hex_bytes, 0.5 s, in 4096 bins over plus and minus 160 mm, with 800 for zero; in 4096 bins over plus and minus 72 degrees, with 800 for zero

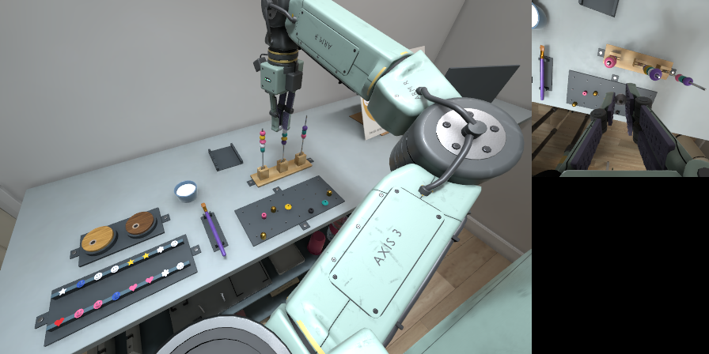R 35 300 500, -1 100 0, 73 1 68, 14. Base. Head -28 45. Camera 524, 0 71 71, 100 0 0

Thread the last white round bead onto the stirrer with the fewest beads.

847D657647FF8047EBECE800800800800800
